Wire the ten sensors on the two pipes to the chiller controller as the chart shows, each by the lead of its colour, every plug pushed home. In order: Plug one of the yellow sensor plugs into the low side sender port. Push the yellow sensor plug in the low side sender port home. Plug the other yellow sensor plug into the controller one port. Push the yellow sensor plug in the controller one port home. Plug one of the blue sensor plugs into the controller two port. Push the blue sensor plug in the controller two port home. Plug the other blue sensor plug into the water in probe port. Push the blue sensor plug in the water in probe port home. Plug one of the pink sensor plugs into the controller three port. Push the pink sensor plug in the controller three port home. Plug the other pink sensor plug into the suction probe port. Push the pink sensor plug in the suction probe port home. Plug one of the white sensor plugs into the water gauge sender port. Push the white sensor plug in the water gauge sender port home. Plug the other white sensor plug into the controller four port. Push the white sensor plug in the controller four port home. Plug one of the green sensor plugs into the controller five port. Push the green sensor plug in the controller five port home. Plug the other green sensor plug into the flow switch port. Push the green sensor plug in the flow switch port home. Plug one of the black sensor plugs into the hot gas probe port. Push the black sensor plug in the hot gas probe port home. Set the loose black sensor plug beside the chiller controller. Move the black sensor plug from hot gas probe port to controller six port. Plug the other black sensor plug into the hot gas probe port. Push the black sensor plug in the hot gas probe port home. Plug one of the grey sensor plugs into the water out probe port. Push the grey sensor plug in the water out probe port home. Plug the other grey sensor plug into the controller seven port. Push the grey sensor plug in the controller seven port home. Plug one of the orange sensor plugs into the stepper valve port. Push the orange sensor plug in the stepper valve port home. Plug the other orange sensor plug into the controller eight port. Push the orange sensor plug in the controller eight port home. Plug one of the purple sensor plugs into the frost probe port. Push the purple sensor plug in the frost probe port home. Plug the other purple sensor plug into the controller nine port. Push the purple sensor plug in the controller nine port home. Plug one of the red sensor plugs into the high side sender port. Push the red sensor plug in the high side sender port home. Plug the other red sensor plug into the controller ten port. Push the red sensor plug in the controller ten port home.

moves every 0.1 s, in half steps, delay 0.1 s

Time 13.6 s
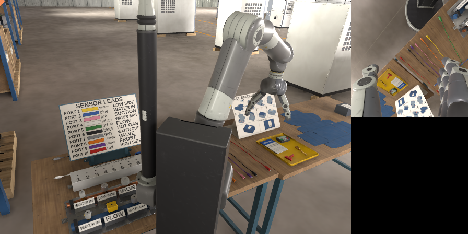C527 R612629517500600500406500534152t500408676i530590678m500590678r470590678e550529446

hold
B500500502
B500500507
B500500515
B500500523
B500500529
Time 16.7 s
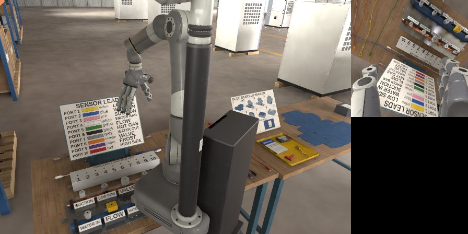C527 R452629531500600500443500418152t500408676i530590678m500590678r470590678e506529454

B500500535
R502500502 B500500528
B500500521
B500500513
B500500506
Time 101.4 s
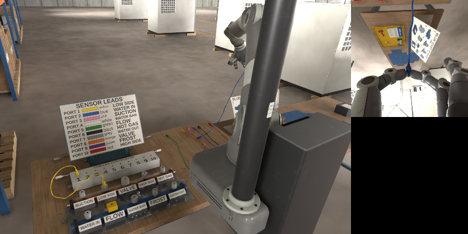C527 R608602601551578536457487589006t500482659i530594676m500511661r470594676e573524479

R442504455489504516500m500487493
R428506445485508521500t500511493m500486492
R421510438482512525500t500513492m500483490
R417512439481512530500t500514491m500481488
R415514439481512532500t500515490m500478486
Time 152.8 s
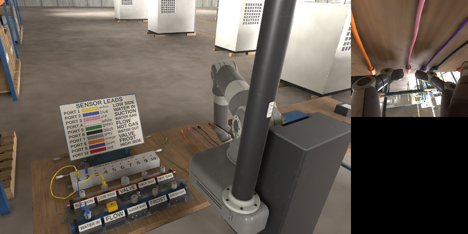C527 R596723516544578455581487558025t500475657i530624657m500523660r470625657e552580505

R500508500
hold
Rt500499501
hold
Rt500499502
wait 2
Rt500504501m500495500
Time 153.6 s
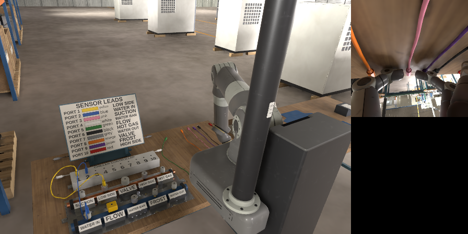C527 R596725515544578456581487558025t500475657i530624657m500523660r470625657e552582505

hold
hold
Rt500503500m500495500
Rt500503500m500495500
hold
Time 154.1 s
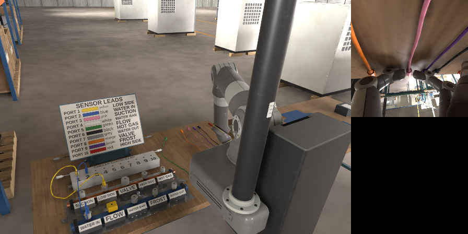C527 R596725515544578456581487558015t500479657i530624657m500517660r470625657e552582505

Rt500503501m500495500
Rt500503501m500495500
Rt500503501
Rt500501499m500496498r500499501
Rt500507495i500494505m500487491r500495504
Rt500513492i500493506m500478485r500493506
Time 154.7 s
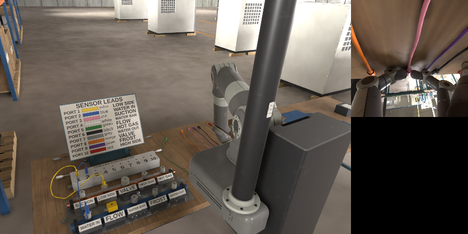C527 R596725516544578456581487558007t500482658i530624657m500512660r470625657e552582505

Rt500515491i500493506m500476483r500493506
Rt500516491i500492506m500474483r500492506
Ri500492506r500492506
R502500500t500517491i500492506r500492506
R502496498t500517490i500492506m500474482r500492505
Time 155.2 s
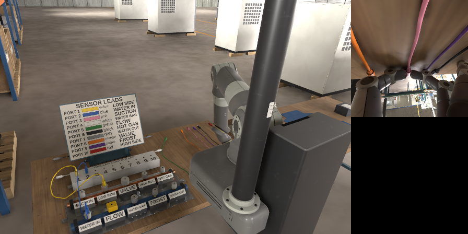C527 R596725516544578456581487558006t500482657i530617663m500511660r470614666e552582505

R500490498i500492505r500492505
R500484498i500492505m500474481r500493504
R500478500i500492505r500493504e512478498
R500474500t500513492i500492505m500478485r500493504e510472496
R500470500t500510494i500492505m500483489r500493504
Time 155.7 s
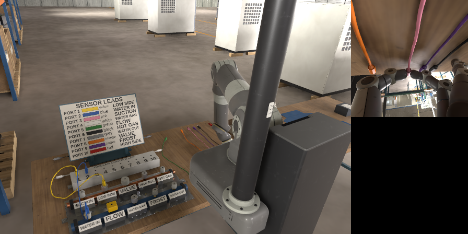C527 R596721516544578456581487558006t500482658i530606671m500512661r470602673e553577505

R500472500t500508496i500491504m500487492
R500480500i500495503r500498501
R500488500i500496501
Ri500497501r500501499
Ri500498500
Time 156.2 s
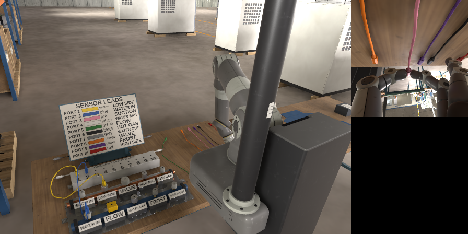C527 R596715515544578456581487558006t500482658i530597676m500511661r470597676e553573504

hold
Rr500499500
R500494498500498500500
R497482496r500498501
R493462497500494502500
R489440494498490502500
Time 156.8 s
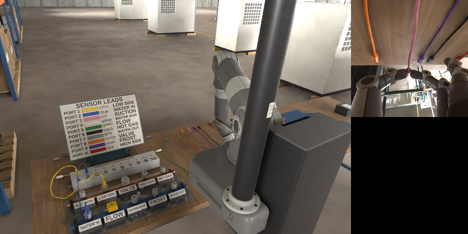C527 R596713515545578456580487558006t500482658i530595676m500511661r470596676e552571503

R486418490499484504500
R484404487499478504500t500509495m500486491r500499500
R482396487499474504500
R482396487499474506500t500510494m500483489e491396445
R484396489499474506500t500512493m500481487e500398439
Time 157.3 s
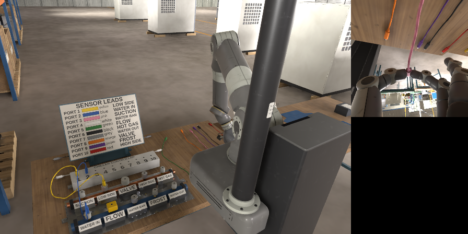C527 R592690513548580465569490572006t500482658i530595676m500512661r470594676e547546494

R484396489499474506500t500514491m500478485
R480396487497474509500t500515490m500476483
R478396488497476509500t500517489m500474481
R476396488500478510500
R474398488500478512500
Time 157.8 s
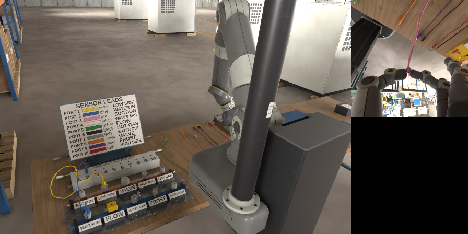C527 R586661510549584478549494587006t500482658i530595676m500512661r470594676e548518473

R468402489498478513500
R460406489498480514500
R446418491499482518500
R432434491499484520500
R417456492498484523500
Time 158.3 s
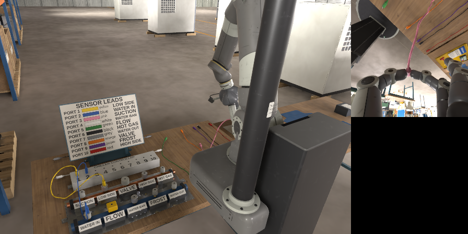C527 R575634507540591489529498596006t500482658i530595676m500512661r470594676e554500446

R406478496498484525500
R400496499498486527500
R396510499499490529500
R397518501499490533500
R399524501498492535500
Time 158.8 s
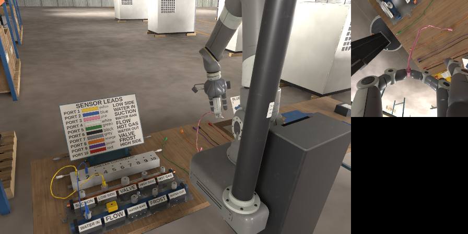C527 R549629505519598494514504599006t500482658i530595676m500512661r470594676e554497437

R401526501498494537500
R403528502499494539500
R405530502499496539500
R409530501497498539500
R411528501497500541500e520520547
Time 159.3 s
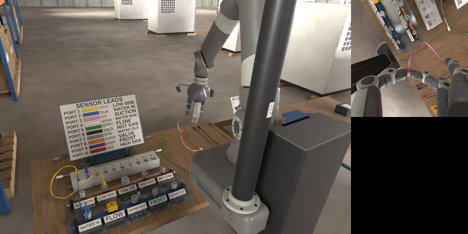C527 R519637505484598492504509600006t500482658i530595676m500512661r470594676e554500446

R413528503497500541500e527524552
R417528502497502541500e530528560
R419528502497502541500
R421528503497504539500
R421528503497504539500
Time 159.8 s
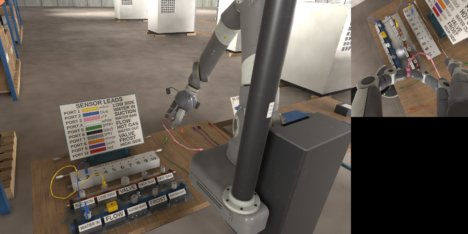C527 R497644504454588489500512599006t500482658i530595676m500512661r470594676e559506458

R421528503497504541500
R423528503497506541500
R425526503497508539500
R425528503496506535500t500518489i500499501m500472481
R423532503497506529500e543612576
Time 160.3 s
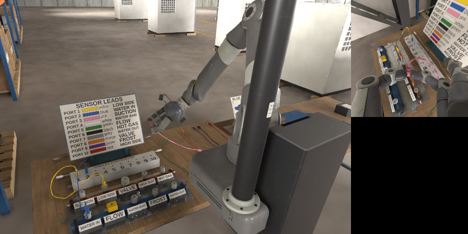C527 R473652504424564488498516599006t500482658i530595676m500512661r470594676e577531484

R417540504498506523500
R413548503498504514500
R411554501
R409558501502502502500
R409558501506502499500
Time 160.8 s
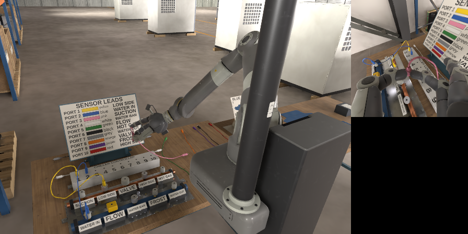C527 R452663504416553488497517598006t500483659i530594677m500511661r470594676e575553498

R409560501510504496500
R409558503511504496500
R411558503511502494500
R411562503511502494500
R413564503511502496500
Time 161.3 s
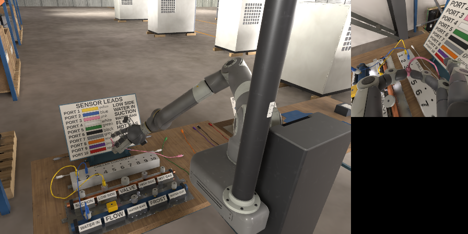C527 R424680504418557493497508600005t500483659i530594677m500511662r470594676e560587506

R419562504510504496500
R432556504508504497500
R445546501506502497500e455562487
R462534502504502497500
R478524502
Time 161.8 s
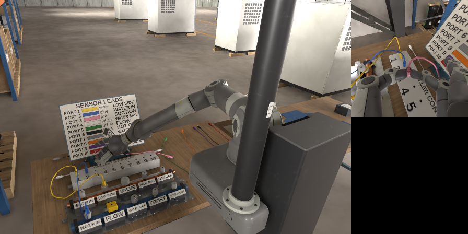C527 R405694504420561497497500600005t500483659i530594677m500511662r470594676e545604503

R490512502
R496506503t500518489
Rt500515491i500498501m500477485r500497501
Rt500511494i500496502m500482489r500495502
Rt500510495i500497501m500484491r500497501
